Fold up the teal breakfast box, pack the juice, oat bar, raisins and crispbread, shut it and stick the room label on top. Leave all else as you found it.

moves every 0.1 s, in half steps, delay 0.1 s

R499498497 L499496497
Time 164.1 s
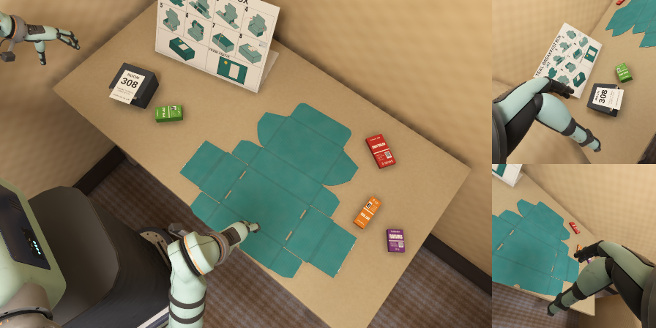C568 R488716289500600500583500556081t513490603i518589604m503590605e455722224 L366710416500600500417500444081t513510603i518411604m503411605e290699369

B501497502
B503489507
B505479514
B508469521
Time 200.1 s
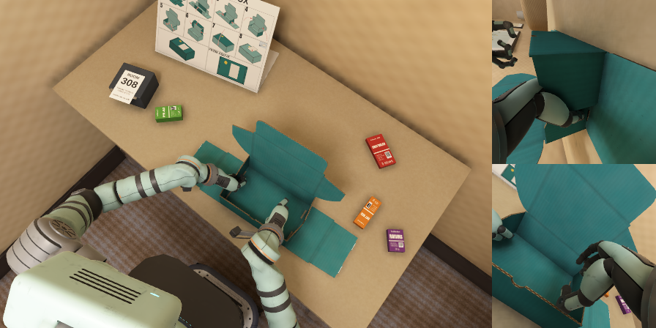C568 R518754311499597525559480579028t513511591i513568591m505537563e524749218 L488778348537576553418500557000t512467604i516456604m503456605e386742316

R607490450524506505500
R607502450523506507500
R605514450524508510500
R602524448523510512500
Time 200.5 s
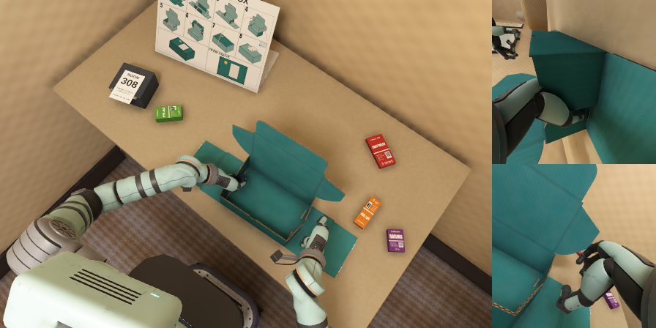C568 R542752300496591542563470572028t513511591i513568591m505537563e539741194 L488778348537576553418500557000t512467604i516456604m503456605e386742316

R602528448523512512500
R601530450523512512500
R601530450524512510500
R593526452522512509500
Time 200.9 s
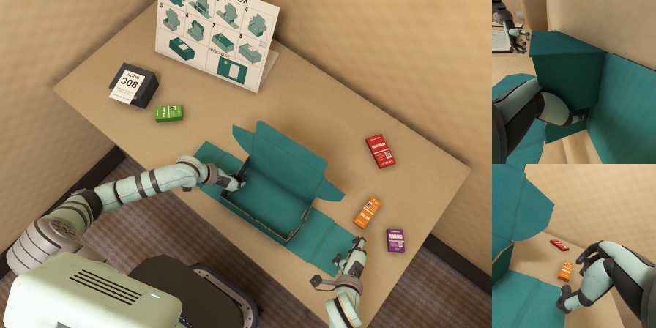C568 R565758289492581557571464561028t513511591i513568591m505537563e541733177 L488778348537576553418500557000t512467604i516456604m503456605e386742316

R554516471514508507500 Li501508497
R515504492
hold
hold
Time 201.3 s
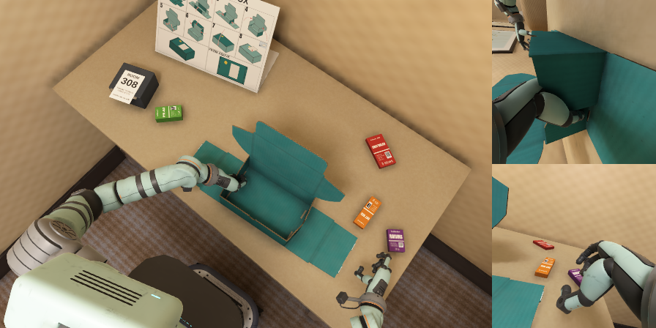C568 R578763283491574566576462553028t513511591i513568591m505537563e541730172 L488778348537576553418500557000t512467604i518456605m503456605e386742316

Li499507497m500507496
hold
R496498503
Lm501506497
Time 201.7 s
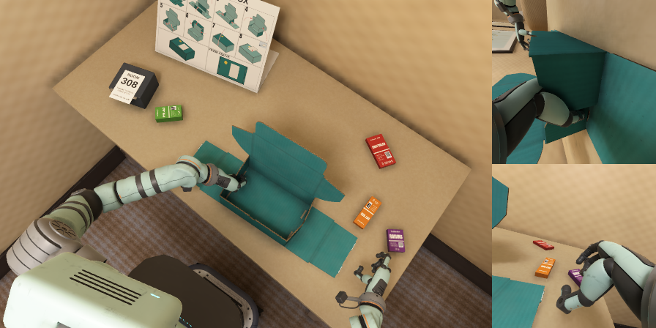C568 R578762283492574566576462552028t513511591i513568591m505537563e541730172 L488778348537576553418500557000t512467604i519456605m502457605e386742316

R496496503
hold
hold
hold
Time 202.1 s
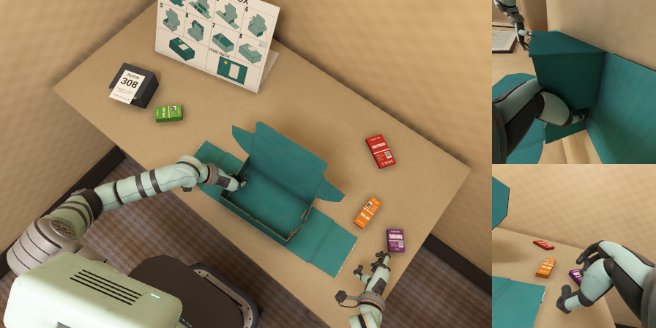C568 R578762283492574566576462552028t513511591i513568591m505537563e541731173 L488778348537576553418500557000t512467604i519456605m503457605e386742316

Rt500498503i500502504m500500503
Rt501493510i501509511m499502517
Rt501486513i502516513m498519535
Rt498482509i503515508m498546537
Rt500486504i504511502m499545525
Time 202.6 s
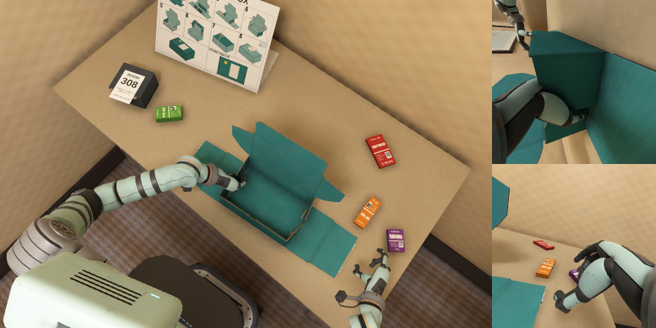C568 R578762283492574566576462552050t514501602i514582604m504544590e541731173 L488778348537576553418500557000t512467604i519456605m503457605e386742316

Rt499492500m500534508
Rt500497499m500517500
Lt506483493i498507497
R498502499t500503501i500494501m500498499 L496508500501500498500t507480491i498509496m501507496
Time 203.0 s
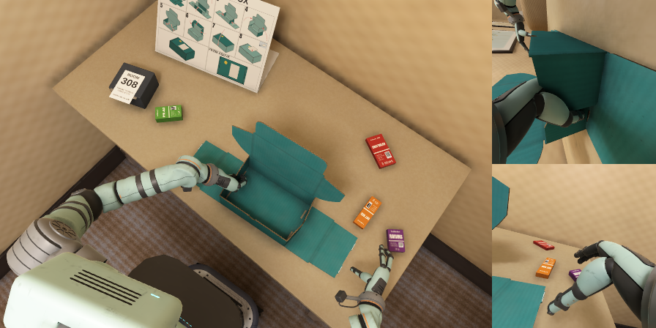C568 R578762283492574566576462552081t513490603i517590604m503588606e541731173 L488778348537576553418500557000t512467604i519456605m503457605e386742316

R495526497497504501500t500509501i500489501m500490500 L494508499497500492500t508471484i498516492m502510494
R491550496496506503500t500514501i500486501m500488500 L493508501494500486500t508470483i499517491m502511494e487502491
R489552495496508503500i500492500m500493500 L489508504491500482500m501512493e484502492
R488542496497508501500t500508501i500495501 L489508504492500480500t507471484m499513492
